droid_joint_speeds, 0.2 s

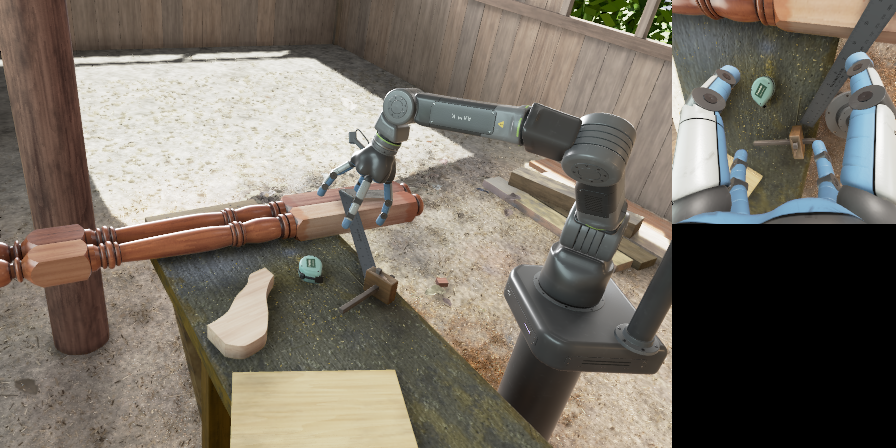R joints -54 41 -87 98 -129 -67 -28, 551 -68 993, 30 -4 -95, -93 23 -30, 129, tips 0 -74 150, 90 0 145, 0 71 151, -91 0 145. Camera 725 1014 1592, -11 -85 -51, -99 6 12

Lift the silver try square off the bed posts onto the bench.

[0.00, 0.00, 0.00, 0.00, 0.00, 0.00, 0.00, 0.00, 0.000, -0.010, -0.002, 0.000, 0.000, 0.000, 0.000, 0.008, -0.001, 0.000, 0.000, 0.000]
